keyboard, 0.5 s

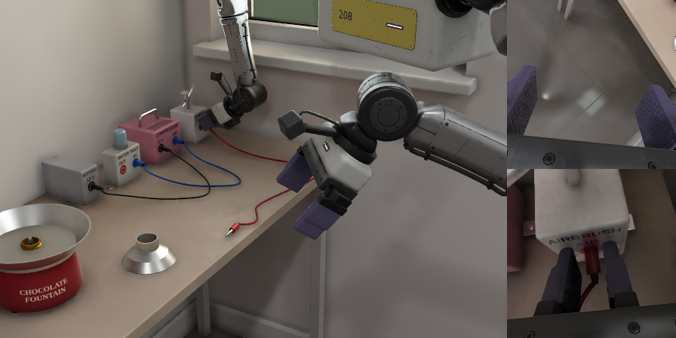R -140 709 1918, -70 57 44, 53 0 85, 24. L 56 436 865, -61 79 4, -17 -18 97, 94. Base. Camera 769, -1 41 91, 100 2 0

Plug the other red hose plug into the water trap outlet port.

R> d23 r42 s71 k1 q12 l1 z26
